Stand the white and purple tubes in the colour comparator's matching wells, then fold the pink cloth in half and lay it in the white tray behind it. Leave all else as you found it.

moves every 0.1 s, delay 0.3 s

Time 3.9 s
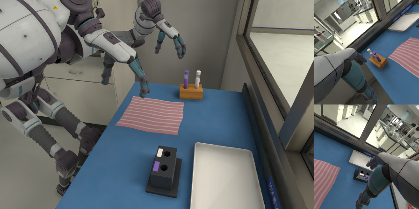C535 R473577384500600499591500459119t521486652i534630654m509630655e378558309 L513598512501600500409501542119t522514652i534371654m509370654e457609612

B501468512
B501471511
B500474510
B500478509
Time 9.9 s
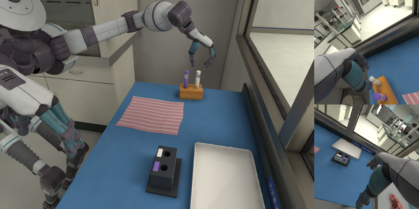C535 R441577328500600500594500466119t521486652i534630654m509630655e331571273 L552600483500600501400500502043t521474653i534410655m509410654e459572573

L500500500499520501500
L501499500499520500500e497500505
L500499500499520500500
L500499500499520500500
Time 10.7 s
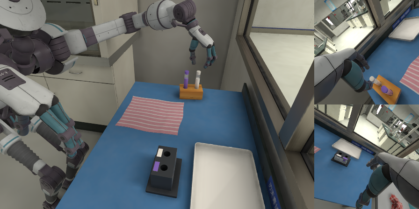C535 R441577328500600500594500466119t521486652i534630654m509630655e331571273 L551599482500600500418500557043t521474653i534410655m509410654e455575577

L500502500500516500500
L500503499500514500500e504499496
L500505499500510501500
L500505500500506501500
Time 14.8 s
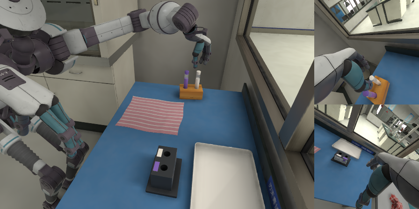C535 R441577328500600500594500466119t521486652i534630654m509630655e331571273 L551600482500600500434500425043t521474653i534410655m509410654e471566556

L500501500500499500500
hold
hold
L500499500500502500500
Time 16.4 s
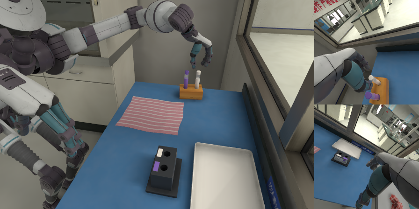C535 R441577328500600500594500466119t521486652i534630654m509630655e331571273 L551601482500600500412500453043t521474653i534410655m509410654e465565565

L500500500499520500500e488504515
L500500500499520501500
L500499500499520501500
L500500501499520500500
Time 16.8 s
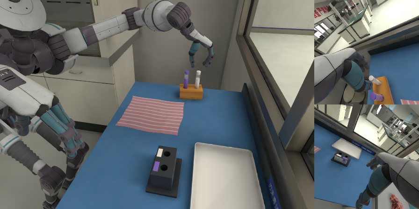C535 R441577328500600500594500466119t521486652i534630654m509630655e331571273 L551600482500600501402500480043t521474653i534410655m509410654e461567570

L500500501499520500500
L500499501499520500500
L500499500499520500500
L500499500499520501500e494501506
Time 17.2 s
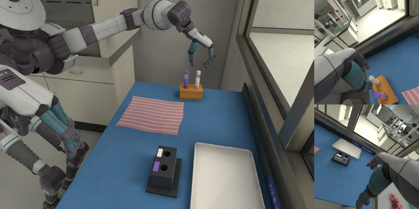C535 R441577328500600500594500466119t521486652i534630654m509630655e331571273 L551600482500600501400500509043t521474653i534410655m509410654e457569575

L501500501499520501500
L501499501499520500500
L500499500499520500500
L500499500499519501500
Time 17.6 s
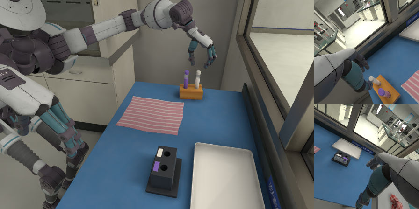C535 R441577328500600500594500466119t521486652i534630654m509630655e331571273 L551600482500600501407500538043t521474653i534410655m509410654e455571577

L501500500499519501500
L501500500500519500500
L500501501500519500500
L500501500500517501500e503500496
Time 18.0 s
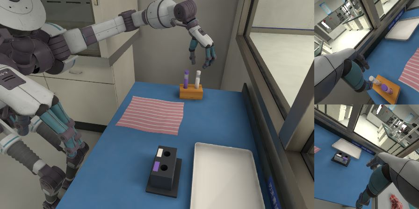C535 R441577328500600500594500466119t521486652i534630654m509630655e331571273 L551600483500600500422500562043t521474653i534410655m509410654e454572578

L500503500500514501500
L500505500500509500500
L500506500500505500500
L500504500
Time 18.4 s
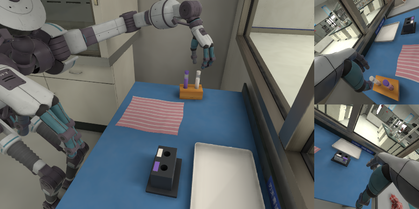C535 R441577328500600500594500466119t521486652i534630654m509630655e331571273 L551600483500600500441500581043t521474653i534410655m509410654e456573576

L500501500500501501500
L500500500
hold
L500501500t500498500i500502500m500501500
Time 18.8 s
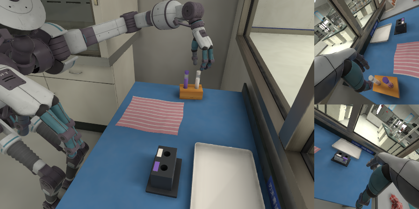C535 R441577328500600500594500466119t521486652i534630654m509630655e331571273 L551602483500600500449500586043t521474653i534410655m509410654e457574576

L500504500t500494500i500505500m500505500
L499509500i500505500
L499516500i500502500m500501500
L499521500t501488497i499507498m500505498
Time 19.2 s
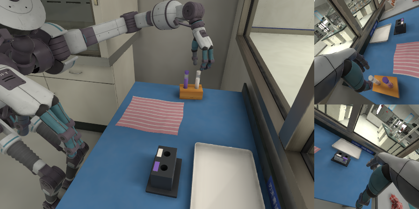C535 R441577328500600500594500466119t521486652i534630654m509630655e331571273 L551602483500600500449499586043t521474653i534410655m509410654e457574575

L500524501t500497500i500502500m500501500
L500523501t500502500i501500500
L500519500i501497501e498503503
L499512500e498500502
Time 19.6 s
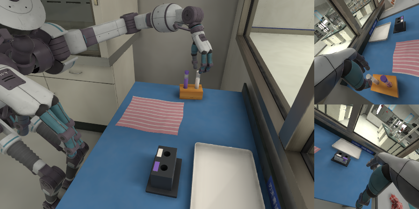C535 R441577328500600500594500466119t521486652i534630654m509630655e331571273 L551607483500600501449499586031t522466653i533416654m509415654e456576576

L500505500
L500501500
hold
hold
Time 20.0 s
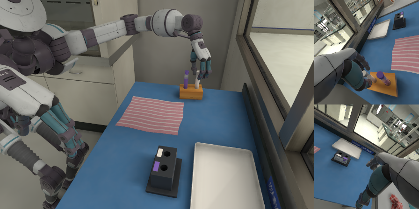C535 R441577328500600500594500466119t521486652i534630654m509630655e331571273 L551616483500600501449499586032t522468653i534416655m509416654e455578577

Lt500498500i500502500m500501500
Lt500495500i500506500m500505500
Lt500491500i500509500m500508500
Lt500489500i500510500m500510500
Lt500497500i500506500m500505500
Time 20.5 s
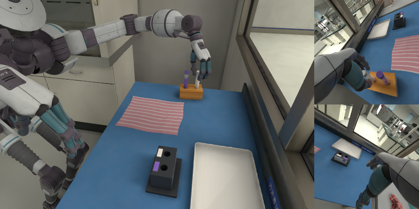C535 R441577328500600500594500466119t521486652i534630654m509630655e331571273 L551616483500600501449499586032t522468653i534416655m509416654e455578577

Lt500497500i500504500m500505500
Lt501490497i499505498m500505498
Lt502476492i498511496m499510495
Lt503469487i497514494m499514493
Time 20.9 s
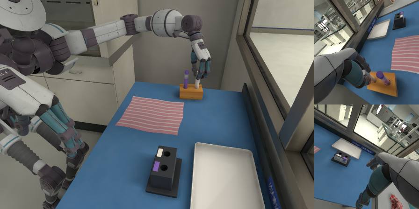C535 R441577328500600500594500466119t521486652i534630654m509630655e331571273 L551616483500600501449499586014t522459653i534426655m509424655e455578577

Lt502475490i497511496m499512494
Lt501481494i498509497m500511496
Lt501483494
hold
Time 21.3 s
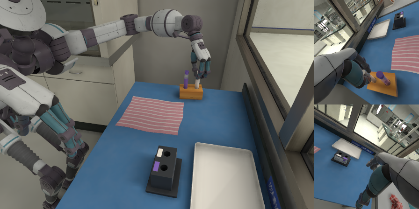C535 R441577328500600500594500466119t521486652i534630654m509630655e331571273 L551616483500600501449499586009t522456652i534429654m508425654e455578577

L500499500t500485495i498508497m500510496
L500495500m500509496
L500489500t500486496i498507498
L500480500
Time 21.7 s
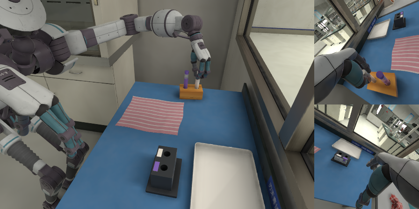C535 R441577328500600500594500466119t521486652i534630654m509630655e331571273 L551616483500600500449499586009t522457652i534429654m509425655e455578577

L500472500
L500467500t500486496i499506498
L500466499t500487496m500508497e502488495
L498469494
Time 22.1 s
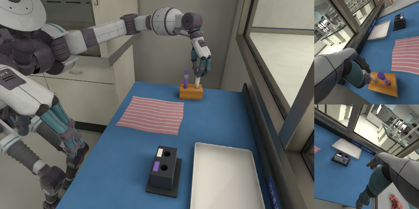C535 R441577328500600500594500466119t521486652i534630654m509630655e331571273 L551612483500600500449499586010t522457653i534429654m509425655e456577577

L495473487500499500500t499488496i499505498
L490483474500498500500
L486489462500497500500t499489496
L482495452500497500500e511490485
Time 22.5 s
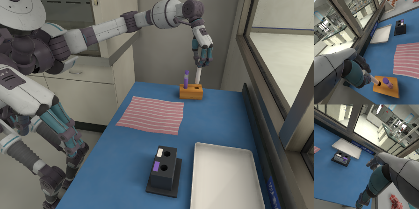C535 R441577328500600500594500467119t521486652i534630654m509630655e331570273 L550598482500600500449500586010t522457653i534429654m509425655e457572575

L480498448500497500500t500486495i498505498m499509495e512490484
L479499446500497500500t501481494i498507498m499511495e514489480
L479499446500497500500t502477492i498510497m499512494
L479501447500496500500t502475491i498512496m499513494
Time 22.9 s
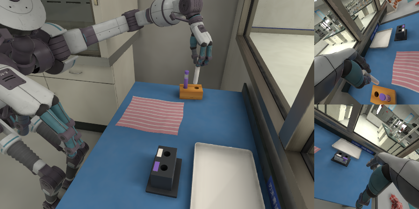C535 R441577328500600500594500466119t521486652i534630654m509630655e331571273 L545593468500600500446500584010t522458653i534429654m509425655e461569570

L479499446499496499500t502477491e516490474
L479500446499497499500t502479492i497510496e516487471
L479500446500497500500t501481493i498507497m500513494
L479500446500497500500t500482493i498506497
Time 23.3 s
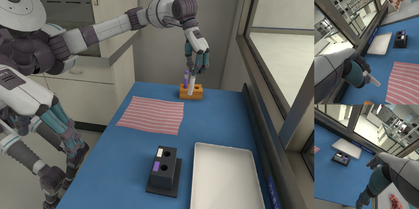C535 R441577328500600500594500466119t521486652i534630654m509630655e331571273 L537593445499600501442499581007t522455652i534429654m508426654e468565561

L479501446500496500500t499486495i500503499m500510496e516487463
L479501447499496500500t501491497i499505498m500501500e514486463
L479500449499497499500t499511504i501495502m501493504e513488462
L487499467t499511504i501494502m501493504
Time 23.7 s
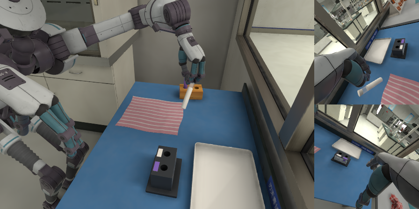C535 R441577328500600500594500466119t521486652i534630654m509630655e331571273 L529592423500600501438499579000t522446649i533434652m508435650e475561548

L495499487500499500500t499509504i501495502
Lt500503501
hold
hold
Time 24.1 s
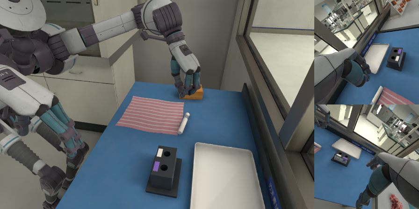C535 R441577328500600500594500466119t521486652i534630654m509630655e331571273 L522593403500600501435500576002t522452652i533430654m509430653e480556533

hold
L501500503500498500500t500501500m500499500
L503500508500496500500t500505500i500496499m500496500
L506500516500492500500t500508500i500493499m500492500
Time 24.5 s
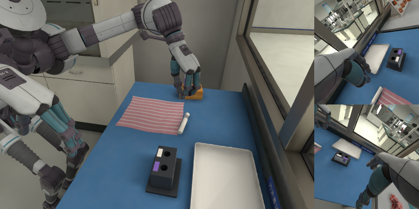C535 R441577328500600500594500466119t521486652i534630654m509630655e331571273 L522593403499600500434499575007t521455653i534428655m509428654e481556533

L509502523500489500500t500511500i500490500m500490500
L512509530500485500500t500511500i500489500m500489500
L513517533500483500500t500512500i500489500m500489500e491503523
L513528533500483499500i500492500
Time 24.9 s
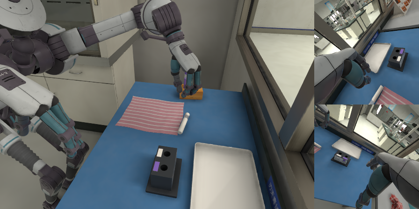C535 R441577328500600500594500466119t521486652i534630654m509630655e331571273 L523593406499600500430499571014t521459653i534425654m509424654e480556535

L512535529500485499500
L509543523501488500500
L507544517500491500500e498516510
L505546513500494500500e498514509
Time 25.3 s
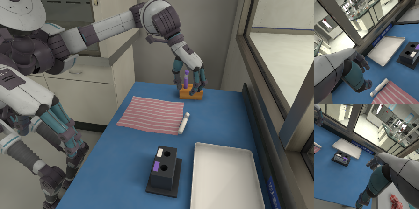C535 R441577328500600500594500467119t521486652i534630654m509630655e331571273 L528599419500600499416500554041t521473653i534412654m509411654e476558544

L504544511500495500500
L503540510500495500500
L503537509500495499500
L502527506
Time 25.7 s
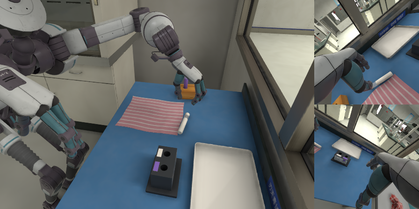C535 R441577328500600500594500466119t521486652i534630654m509630655e331571273 L531617427500600499409500541044t521474653i534410654m509410654e475565550

L501517504500498500500
L500507502
hold
hold
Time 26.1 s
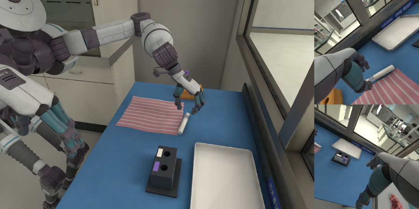C535 R441577328500600500594500466119t521486652i534630654m509630655e331571273 L532632431500600499407501535044t521474653i534410654m509410654e475572552

hold
L501504499t500497500i500502500m500503500
L501510499501500500500t500495500i500504500m500505500e502500496
L500516499e502503497
L500519500i500501500m500501500e501506500
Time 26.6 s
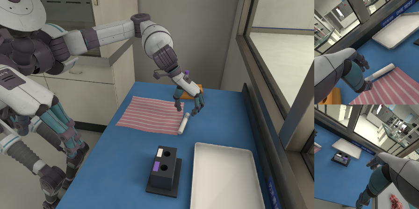C535 R441577328500600500594500466119t521486652i534630654m509630655e331571273 L532634431500600499406500534044t521474653i534410654m509410654e475573552

L500519500t501488498i499505499m500505498e501507500
L500512500t500499500i500501500m500500501
L500506500t501495499i499503499m500503499
Lt500505501i500499501m500498501
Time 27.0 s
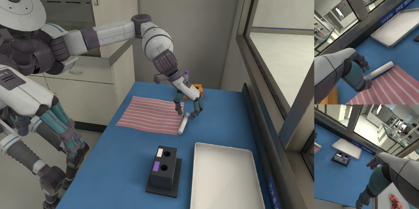C535 R441577328500600500594500466119t521486652i534630654m509630655e331571273 L532640431500600500406500534035t521470653i534414654m509414654e476574551

Lt500504501
hold
Lt500500501i500501500m500501500
Lt500496500i500504500m500505500
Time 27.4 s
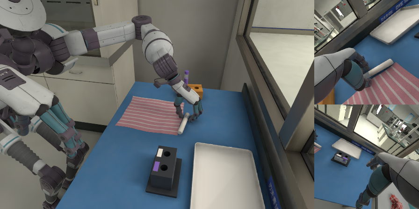C535 R441577328500600500594500466119t521486652i534630654m509630655e331571273 L532643431500600500406500534028t522465652i533416654m509417654e476575551

Lt500495500i500505500
Lt500495500i500505500m500505500
Lt500496500i500505500m500505500
Lt500496500i500505500m500505500
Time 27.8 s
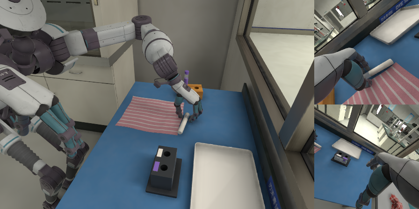C535 R441577328500600500594500466119t521486652i534630654m509630655e331571273 L532643431500600500406500534028t522467653i533417655m509418654e476575551

Lt500495500i500505500m500505500
Lt500499500i500506500m501500500
Lt500496499i500502499m500501499
Lt500495499i500502499m500502499
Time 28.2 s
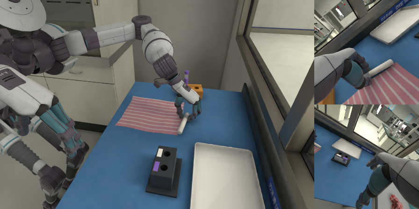C535 R441577328500600500594500466119t521486652i534630654m509630655e331571273 L532643431500600500406500534019t522463654i533423655m509424655e476575551

Li500502499
hold
hold
L500496499
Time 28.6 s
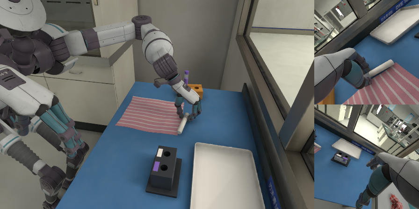C535 R441577328500600500594500466119t521486652i534630654m509630655e331571273 L532643431500600500406500534018t522463654i534425655m509424654e476575551

L499491498
L498482495
L497476493
L496472490e502485493
L495473488
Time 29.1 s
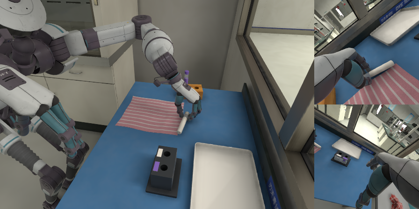C535 R441577328500600500594500466119t521486652i534630654m509630655e331571273 L532641430500600500406500534017t522462654i534425655m509424654e476575551

L494474485
L494476483
L493478481
L492480479e506486481
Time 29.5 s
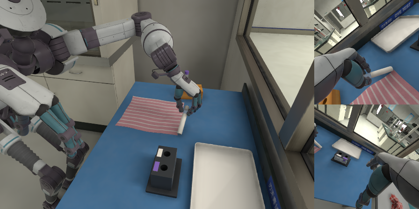C535 R441577328500600500594500466119t521486652i534630654m509630655e331571273 L530630426500600500406500534015t522461654i534427654m509424654e477570548

L490483477m500503499
L490485475
L490489475t499498499
L490492475
